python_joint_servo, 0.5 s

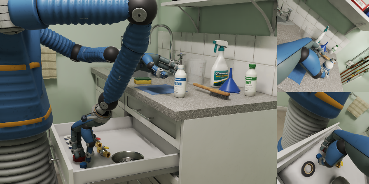R joints 98 31 21 122 17 -3 -150, 299 -174 58, -1 0 -100, -36 93 0, 42, tips 26 41 198, 42 108 200, 11 109 200, -18 65 106. L joints 61 23 100 108 -4 64 -30, 751 -136 410, 46 -80 -38, -87 -49 0, 88, tips 26 -17 198, 42 -132 200, 11 -132 199, -18 -65 106. Torso joints 291. Camera 24 -1424 631, 39 90 -21, 92 -39 2
right.servo_j([1.712, 0.539, 0.373, 2.121, 0.299, -0.054, -2.615])
right.gripper.move(0.042)
right.move_thumb(0.026, 0.041, 0.198)
right.move_index(0.042, 0.108, 0.200)
right.move_middle(0.011, 0.109, 0.200)
right.move_ring(-0.018, 0.065, 0.106)
left.servo_j([1.064, 0.394, 1.740, 1.881, -0.067, 1.116, -0.519])
left.gripper.move(0.088)
left.move_thumb(0.026, -0.017, 0.198)
left.move_index(0.042, -0.132, 0.200)
left.move_middle(0.011, -0.132, 0.199)
left.move_ring(-0.018, -0.065, 0.106)
torso.move(0.291)

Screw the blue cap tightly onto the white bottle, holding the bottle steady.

right.servo_j([1.624, 0.551, 0.405, 2.061, 0.268, -0.047, -2.626])
right.gripper.move(0.033)
right.move_thumb(0.026, 0.045, 0.198)
right.move_index(0.042, 0.103, 0.200)
right.move_middle(0.011, 0.104, 0.200)
right.move_ring(-0.018, 0.065, 0.107)
left.servo_j([1.067, 0.292, 1.721, 1.740, -0.096, 1.080, -0.495])
left.gripper.move(0.064)
left.move_thumb(0.027, -0.031, 0.198)
left.move_index(0.042, -0.123, 0.200)
left.move_middle(0.011, -0.123, 0.199)
left.move_ring(-0.018, -0.065, 0.105)
